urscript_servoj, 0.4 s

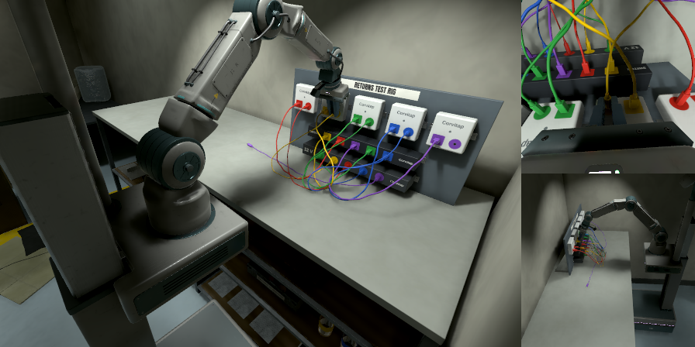R joints -4 40 -2 76 1 40 -1, 751 35 232, 41 1 -91, -5 100 -1, 12. Torso joints 594. Base. Camera -161 -503 551, 60 62 -51, 72 -69 2
servoj([-0.0748, 0.6937, -0.0351, 1.3260, 0.0196, 0.7031, -0.0096])
rq_move(228)
set_torso([0.594])
set_base([0.000, 0.000, 0.0000])

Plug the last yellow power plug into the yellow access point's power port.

servoj([-0.0735, 0.7317, -0.0332, 1.2638, 0.0207, 0.7088, -0.0105])
rq_move(255)
set_base([0.000, 0.000, 0.0001])
